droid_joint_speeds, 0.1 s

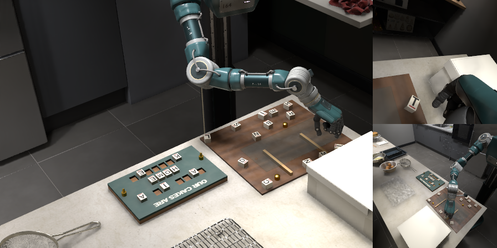R joints 47 6 -58 74 42 -60 -2, 578 150 91, 1 0 -100, 60 80 0, 25, tips 15 19 125, 15 75 126, 6 44 74, -10 40 66, -21 39 59. Torso joints 889. Base. Camera 1990 -693 1268, -80 21 -57, 30 95 -7

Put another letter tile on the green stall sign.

[0.03, -0.23, -0.03, -0.42, -0.01, 0.20, -0.12, 0.73, 0.000, 0.000, 0.000, 0.000, 0.000, 0.000, 0.000, 0.000, 0.000, 0.000, 0.000, 0.000, 0.000, 0.000, 0.000, 0.000, 0.000, 0.000, 0.00]
